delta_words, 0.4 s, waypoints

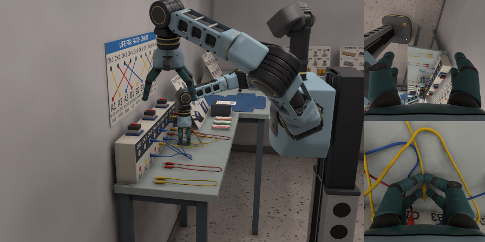R 10 623 1697, 2 100 -1, -4 0 -100, 0, tips 18 -7 129, 19 6 128, -19 11 130, -19 -11 129. L -35 235 1028, 1 98 20, -100 0 4, 112, tips 19 66 131, 19 -66 131, -19 -66 131, -19 66 131. Base. Camera 638, 0 29 96, 100 1 0

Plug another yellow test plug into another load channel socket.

R left 5 up 50 near 10 ccw 1t500515492i500478487m500474485r500526486 L right 0 cw 1 B500500500
